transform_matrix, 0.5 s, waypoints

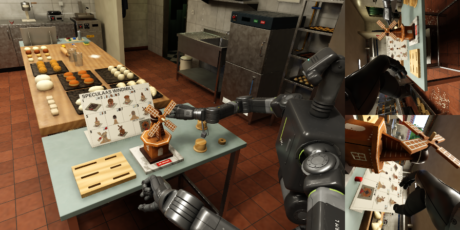R 577 -256 200, 70 -61 -39, 72 63 31, 49, tips 15 15 125, 23 79 126, 7 79 126, -10 40 66, -21 39 59. L 516 361 235, 73 -3 -68, -5 99 -9, 23, tips 15 -28 124, 24 -65 125, 6 -66 126, -10 -40 66, -21 -39 59. Base. Camera 336 836 812, 19 -86 -48, -97 -24 4
right matrix: -0.056 0.717 0.695 0.577 0.491 0.626 -0.606 -0.256 -0.869 0.307 -0.387 0.200; gripper: 0.049; thumb: 0.015 0.015 0.125; index: 0.023 0.079 0.126; middle: 0.007 0.079 0.126; ring: -0.010 0.040 0.066; little: -0.021 0.039 0.059
left matrix: -0.681 -0.049 0.731 0.516 -0.099 0.995 -0.026 0.361 -0.726 -0.090 -0.682 0.235; gripper: 0.023; thumb: 0.015 -0.028 0.124; index: 0.024 -0.065 0.125; middle: 0.006 -0.066 0.126; ring: -0.010 -0.040 0.066; little: -0.021 -0.039 0.059
base: 0.000 0.000 0.000

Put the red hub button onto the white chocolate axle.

right matrix: -0.543 0.616 0.571 0.717 0.465 0.787 -0.407 -0.283 -0.700 0.045 -0.713 0.111; thumb: 0.015 0.014 0.125
left matrix: -0.682 -0.049 0.730 0.517 -0.099 0.995 -0.026 0.361 -0.725 -0.090 -0.683 0.235; little: -0.021 -0.040 0.059
